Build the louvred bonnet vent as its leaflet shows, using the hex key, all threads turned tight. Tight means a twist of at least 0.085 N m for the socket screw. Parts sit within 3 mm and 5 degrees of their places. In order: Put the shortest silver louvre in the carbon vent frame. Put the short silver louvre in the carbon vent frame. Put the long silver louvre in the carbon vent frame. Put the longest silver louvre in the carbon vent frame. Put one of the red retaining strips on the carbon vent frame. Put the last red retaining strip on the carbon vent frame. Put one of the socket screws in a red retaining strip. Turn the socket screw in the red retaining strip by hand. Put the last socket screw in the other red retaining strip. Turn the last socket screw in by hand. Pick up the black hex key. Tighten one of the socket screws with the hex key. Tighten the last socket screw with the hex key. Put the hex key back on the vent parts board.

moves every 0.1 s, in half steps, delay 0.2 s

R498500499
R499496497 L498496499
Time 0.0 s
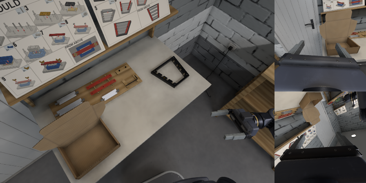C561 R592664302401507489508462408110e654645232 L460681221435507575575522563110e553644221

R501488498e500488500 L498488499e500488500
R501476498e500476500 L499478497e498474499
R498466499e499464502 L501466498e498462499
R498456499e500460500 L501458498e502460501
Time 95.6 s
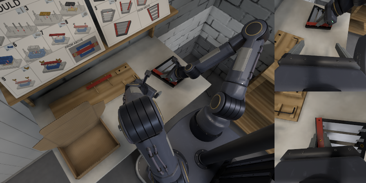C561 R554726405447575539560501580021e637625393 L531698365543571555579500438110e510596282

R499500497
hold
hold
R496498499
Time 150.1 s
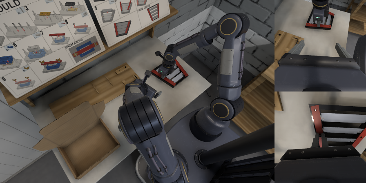C561 R556729402500600500587500550009e599608381 L531698365543571555579500438110e510596282

R501496498500616500500
R501496498500614500500
R501496498500618500500
R501496498500616500500e471494480
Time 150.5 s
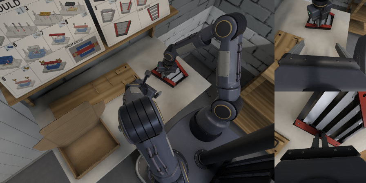C561 R556729402500600500595500468009e592605376 L531698365543571555579500438110e510596282

R501496498500616500500
R501498498500614500500
R501498498501614498500
R501496498501616498500
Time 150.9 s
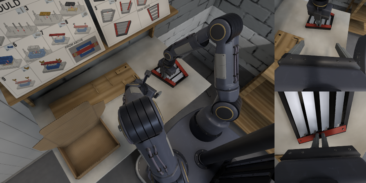C561 R556729402499600499538500407009e586604371 L531698365543571555579500438110e510596282

R501496498502608501500e468500477
R500496500502564501500
R501496498500522500507
hold
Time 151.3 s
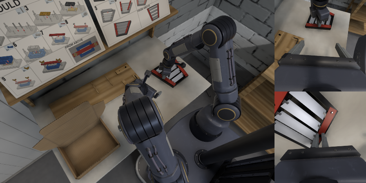C561 R556729402500600500469500405009e579604367 L531698365543571555579500438110e510596282

hold
hold
R503500499500488500500
R501496498500448500500
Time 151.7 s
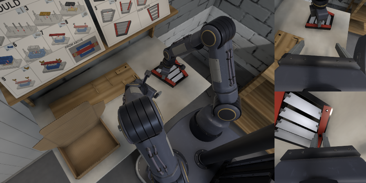C561 R556728402500600500468500405016e579604367 L531698365543571555579500438110e510596282

R501494498500406500500
R501494498500386500500
R503498499500382500500
R501498498500384500500
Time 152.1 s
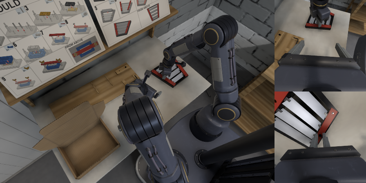C561 R556728402500600500514500401016e584603370 L531698365543571555579500438110e510596282

R501498498500384500500
R501498498500384500500e537510529
R501498498500386500500
R500498500500384500500
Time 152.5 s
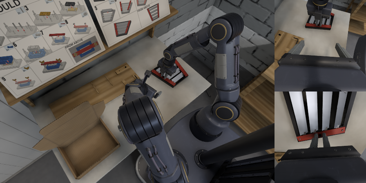C561 R556728402500600500583500445016e592605375 L531698365543571555579500438110e510596282

R501500498500386500500
R501500498500382500500
R501498498500384500500
R501498498500384500500
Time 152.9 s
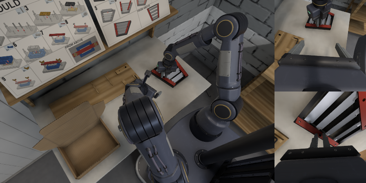C561 R556728402500600500597500526016e598607380 L531698365543571555579500438110e510596282

R501498498500384500500
R501500498500384500500
R501500498500384500500
R501498498500384500500
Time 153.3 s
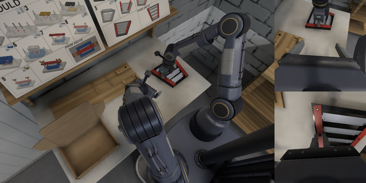C561 R556728402500600500544500590016e603609384 L531698365543571555579500438110e510596282

R501498498500384500500e527520521
R501498498500386500500
R501498498500382500500
R501498498500382500500
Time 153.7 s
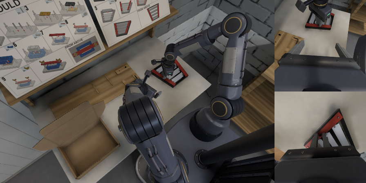C561 R556728402500600500462500592016e609613388 L531698365543571555579500438110e510596282

R501500498500384500500
R501500498500382500500
R501498498500382500500
R501498498502386501500
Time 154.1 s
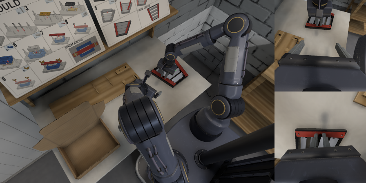C561 R556728402500600500405500531016e613617391 L531698365543571555579500438110e510596282

R499500497502384501500e522524518
R499500496500382500500
R501500498500382500500
R501502498500382500500
